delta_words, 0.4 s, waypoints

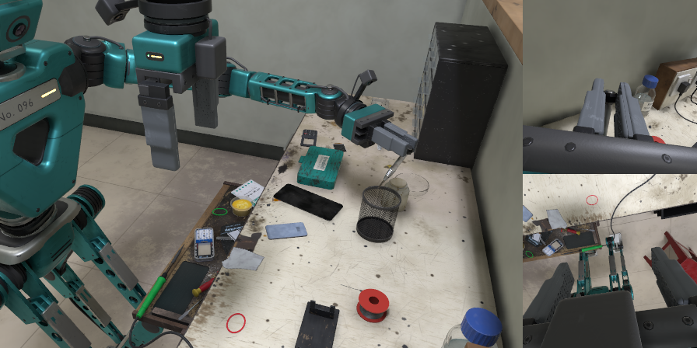R -81 231 428, 0 100 0, -31 0 -95, 94. L 280 385 689, 58 5 -81, -81 2 -58, 16. Camera 627, 1 55 83, 100 -2 0

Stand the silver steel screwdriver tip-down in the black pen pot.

R right 0 L right 6 down 1 away 10 tipnear 2 ccw 2 close 16
